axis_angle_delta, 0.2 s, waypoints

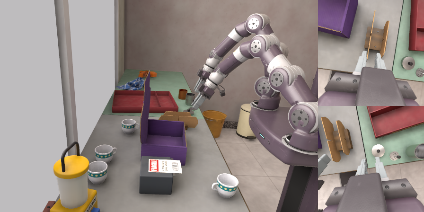R 376 -405 170, 38 3 -92, 8 -100 0, 26. L 397 -230 133, 50 4 -87, 7 -100 0, 26. Base. Camera 548 954 566, 3 -93 -36, -100 -6 6

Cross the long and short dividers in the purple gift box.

right position: 0.0 0.0 0.0
left position: 0.8 0.5 -2.1
base: 0.0 0.0 0.0
